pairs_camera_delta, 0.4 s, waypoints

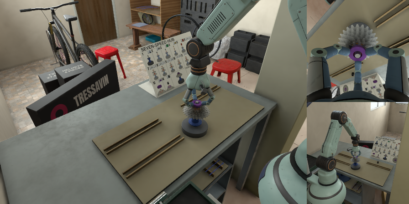R 184 6 866, 7 82 57, -90 -20 39, 34, tips 0 -28 132, 24 14 132, -17 10 132. Base. Camera 1490, -4 -81 -58

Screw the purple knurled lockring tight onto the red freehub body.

position x=+5 y=+2 z=+1 rotation rx=+1.5 ry=+29.3 rz=+21.0 grip=-15 thumb thumb_x=+0 thumb_y=+14 thumb_z=-8 index index_x=-21 index_y=-12 index_z=-14 middle middle_x=+19 middle_y=-8 middle_z=-14 | base forward=+0 left=+0 turn_left=+0.0
